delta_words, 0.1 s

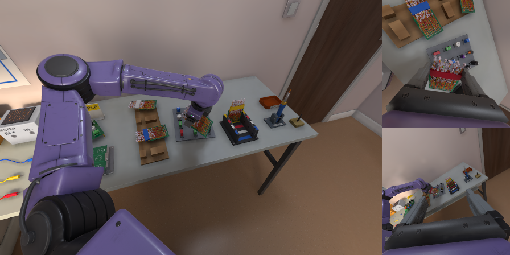R 360 163 75, -18 35 92, 95 30 7, 94. L 3 450 501, -22 86 45, 41 -34 85, 73. Base. Head 35 46. Camera 609, 0 72 69, 100 0 0

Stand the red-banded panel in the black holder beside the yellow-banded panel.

R right 0 tipaway 0 L right 43 up 9 away 16 tipaway 4 cw 8 tipleft 9 close 5 B500500500 E499500
